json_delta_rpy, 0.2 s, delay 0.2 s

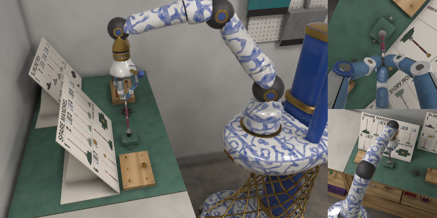R 540 -212 219, 1 1 -100, 100 -9 1, 5, tips 0 -10 146, 10 5 146, -9 5 146. Camera 790 715 797, -33 -76 -56, -91 41 -2

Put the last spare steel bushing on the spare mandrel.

{"arm": {"position": {"x": 1.1, "y": -0.6, "z": -4.5}, "grip": 0.00, "index": {"index_x": -1.3, "index_y": 0.2, "index_z": -0.4}}}
